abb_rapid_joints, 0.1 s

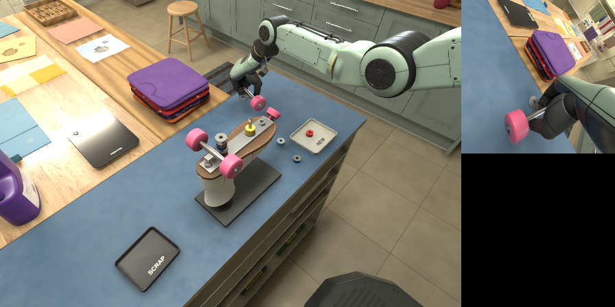R joints 8 48 37 7 -59 -37, 815 -83 88, -12 -23 -97, 91 37 -20, 8, tips 20 37 148, 22 73 149, 8 54 76, -13 52 67. Torso joints 791. Camera 269 484 704, 49 -42 -76, -68 -74 -3
MoveAbsJ [8.0,48.1,37.2,6.8,-59.2,-36.7], vmax, fine, tool0;
g_MoveTo 7.7;
Set_thumb [20.2,36.9,147.5];
Set_index [21.5,73.4,149.1];
Set_middle [8.3,53.9,75.6];
Set_ring [-13.3,52.2,66.9];
Set_torso [790.7];

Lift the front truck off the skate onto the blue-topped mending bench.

MoveAbsJ [8.1,47.6,39.3,6.7,-60.6,-36.5], vmax, fine, tool0;
g_MoveTo 0.0;
Set_thumb [21.1,51.6,143.0];
Set_index [23.7,59.2,144.2];
Set_middle [8.3,54.4,75.3];
Set_ring [-13.3,52.2,66.8];
Set_torso [765.3];
